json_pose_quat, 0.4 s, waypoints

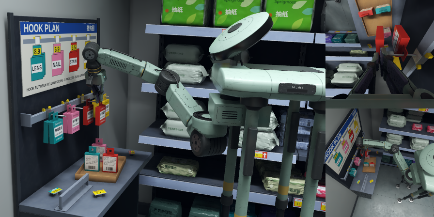R 716 -344 356, -9 -36 -93, 97 -23 -1, 1. Base. Camera 394 1345 720, 1 -97 -23, -100 -2 5
{"arm": {"position": [0.716, -0.344, 0.356], "rotation": [0.116, 0.768, 0.611, -0.152], "gripper": 0.001}, "base": [0.000, 0.000, 0.000]}

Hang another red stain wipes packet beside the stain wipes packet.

{"arm": {"position": [0.727, -0.343, 0.354], "rotation": [0.115, 0.770, 0.608, -0.152], "gripper": 0.000}}
